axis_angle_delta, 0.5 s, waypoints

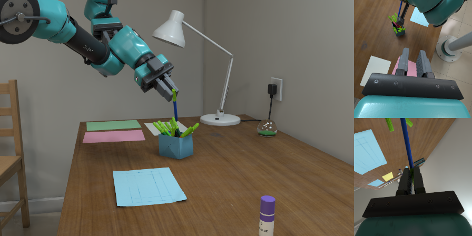R 805 115 195, 42 -61 -68, 89 12 44, 8. L 735 413 325, 5 -77 -63, -100 1 -9, 21. Camera 407 -750 327, 42 88 -21, 90 -43 0

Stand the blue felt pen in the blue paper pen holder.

right position: 0.2 2.1 -1.2; rotation: -0.57 0.28 0.78 19.8; gripper: 0.0
left position: 0.0 0.0 0.0
